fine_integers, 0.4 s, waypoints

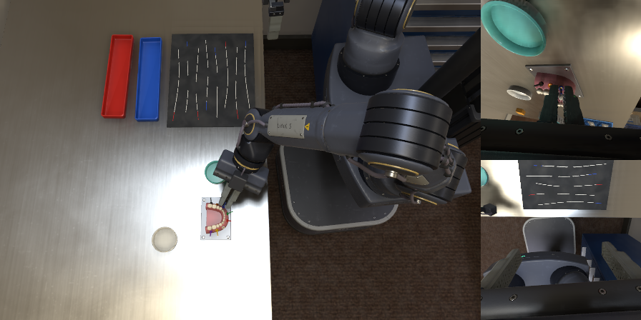R 355 -131 292, 0 0 -100, 0 -100 0, 110. L 479 194 39, 43 50 -75, -86 47 -17, 7. Camera 461 345 860, -3 -29 -96, -99 10 0
35494,-13098,29210,31410,6,-23,11000,47871,19432,3940,-13107,20595,2727,722

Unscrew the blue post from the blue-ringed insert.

35496,-13096,29210,31408,6,-9,11000,47837,19308,4089,-8594,23186,4569,861
